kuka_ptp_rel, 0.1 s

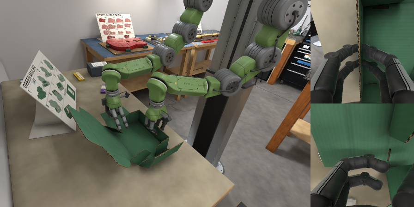R joints -3 20 20 48 146 107 58, 579 -172 25, 0 0 -100, -2 100 0, 64, tips 18 26 95, 18 106 126, -18 104 128, -18 22 98. L joints -23 -2 36 63 44 -124 -114, 459 28 48, -5 0 -100, 100 -1 -5, 0, tips 19 3 145, 18 -8 146, -18 -7 145, -18 4 145. Torso joints 798. Base. Camera 869 490 611, -54 -63 -56, -80 59 9

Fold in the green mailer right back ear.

R: PTP_REL {A1 -0.33, A2 1.48, A3 -1.21, A4 -1.34, A5 0.68, A6 -1.49, A7 1.01}
R: GRIP(62.3)
L: PTP_REL {A1 -0.02, A2 -0.10, A3 0.07, A4 0.09, A5 0.02, A6 -0.05, A7 0.05}
